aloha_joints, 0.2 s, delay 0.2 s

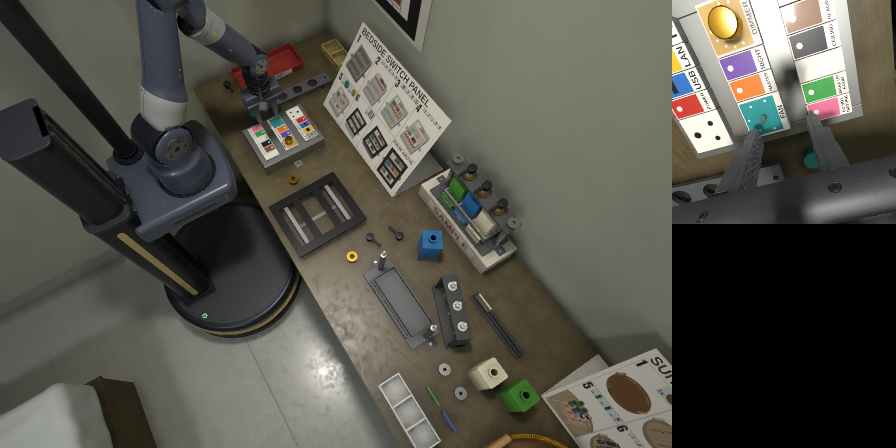R joints -16 31 119 0 30 107, 352 84 95, 0 0 -100, -100 0 0, 44. Torso joints 540. Base. Camera 132 -761 1122, 19 37 -91, 86 -51 -3
[-0.282, 0.533, 2.081, -0.007, 0.523, 1.861, 0.40, 0.540, 0.000, 0.000, 0.000]

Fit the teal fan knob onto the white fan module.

[-0.543, 0.628, 2.024, 0.006, 0.485, 2.112, 0.40, 0.540, 0.000, 0.000, 0.000]
